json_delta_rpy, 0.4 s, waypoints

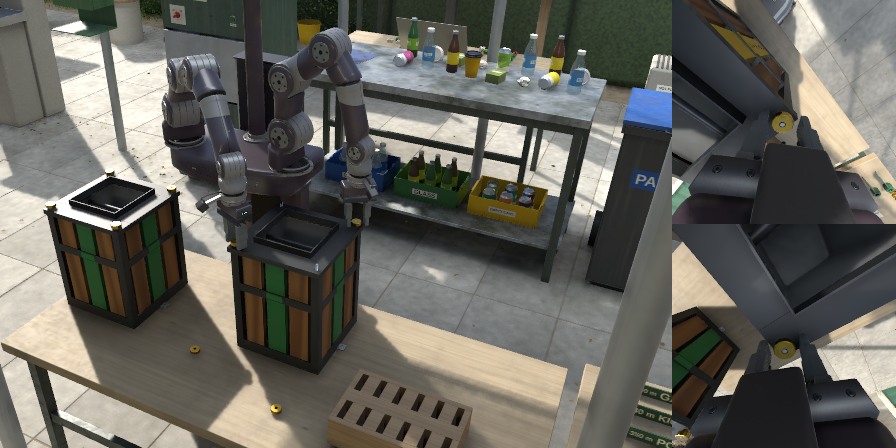R 331 170 369, 0 0 -100, 38 93 0, 41. L 85 417 371, 0 -1 -100, -61 79 0, 41. Base. Camera 1566 1044 1323, -78 -36 -51, -44 90 2

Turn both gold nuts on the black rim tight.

{"right": {"position": {"x": 0.1, "y": 0.0, "z": 0.1}, "rotation": {"roll": 0.4, "pitch": -0.2, "yaw": 0.0}, "grip": 0.04}, "left": {"position": {"x": -0.1, "y": -0.2, "z": 0.3}, "rotation": {"roll": 0.1, "pitch": -0.1, "yaw": 0.2}, "grip": 0.06}, "base": {"forward": 0.0, "left": 0.2, "turn_left": 0.0}}
